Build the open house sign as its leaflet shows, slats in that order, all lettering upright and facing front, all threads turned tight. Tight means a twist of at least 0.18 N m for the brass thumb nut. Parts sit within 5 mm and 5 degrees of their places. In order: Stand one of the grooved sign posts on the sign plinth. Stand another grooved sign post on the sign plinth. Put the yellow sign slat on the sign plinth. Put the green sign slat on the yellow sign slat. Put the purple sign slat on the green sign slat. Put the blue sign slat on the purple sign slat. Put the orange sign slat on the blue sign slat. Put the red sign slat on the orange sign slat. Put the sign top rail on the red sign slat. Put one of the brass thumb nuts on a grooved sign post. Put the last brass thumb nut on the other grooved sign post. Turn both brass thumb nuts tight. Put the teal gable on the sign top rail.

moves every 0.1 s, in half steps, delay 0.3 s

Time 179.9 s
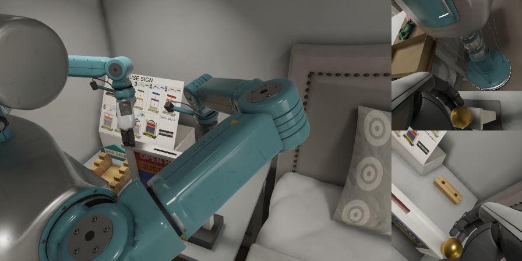C533 R498634424489594467529534589038t515520624i524573625m506573625e527562353 L437634452487594533465465587038t515480624i524427625m507427625e369575461

R496500495500386500500e495532515 L500500506500386500500
R496500495500386500500 L500498506499386498500
R496500495500386500500 L499500507501388497500
R497502493500386500500e481518527 L499500507500386500500
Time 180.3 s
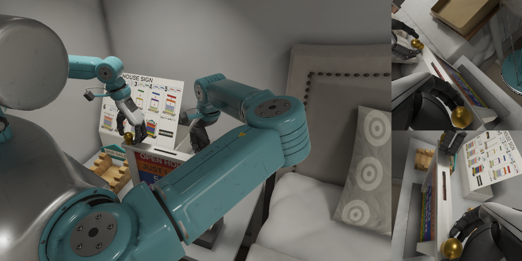C533 R498634423520594472446534577038t515520624i524573625m506573625e528571354 L438634452466594509409465523038t515480624i524427625m507427625e361572459

R500500494500386500500 L498500505500386500500
R501500493499386498500 L495500504500386500500
R501500493499386498500 L494500502501386497500e518488501
R505500496500386500500 L494500502501386497500
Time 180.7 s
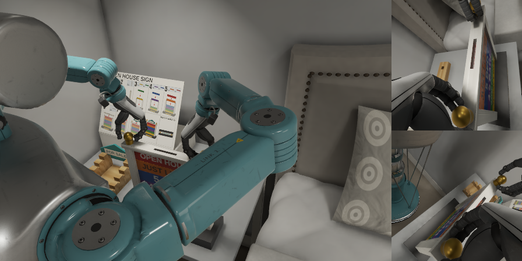C533 R498634423534594496407534512038t515520624i524573625m506573625e525575359 L438634453471594482421465449038t515480624i524427625m507427625e360571459

R505502496500386500500e480494519 L494500500500386500500
R506502498500394500500 L496500500500394500500
R504500498499432498500 L496500502500432500500
L498500501500474500500
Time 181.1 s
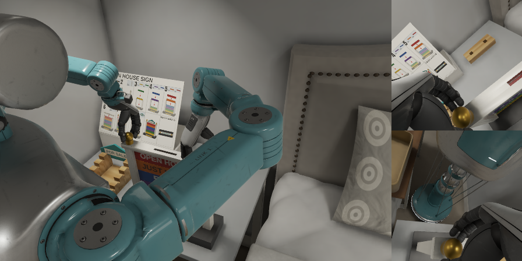C533 R498634423528594519422534447038t515520624i524573625m506573625e521577363 L437634453491594468474466409038t515480624i524427625m507427625e363570459

hold
hold
R498498501503500501500t500502500i499498500m501499500 L501500497t500498500i500501500m500502500
Rt500506500i499497500m500498500 Lt500494499i499502500m500503499
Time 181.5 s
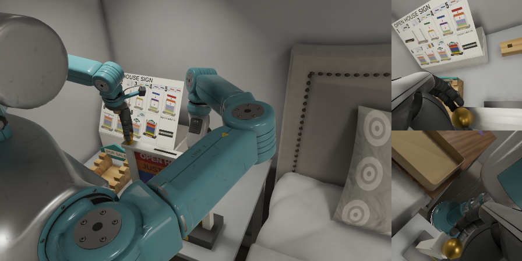C533 R498634422515594530458534416038t515520624i524573625m506573625e519576365 L437634453508594467522466409038t515480624i524427625m507427625e368569460

Rt500502500i500498500m500499500 Lt500498500i500501500m500502500
Rt500504500i500496500m500496500 Lt500496500i500504500m500504500
Rt500504500i500496500 Lm500504501
Rt500504500i500495500m500496500 Lt500497500m500504500
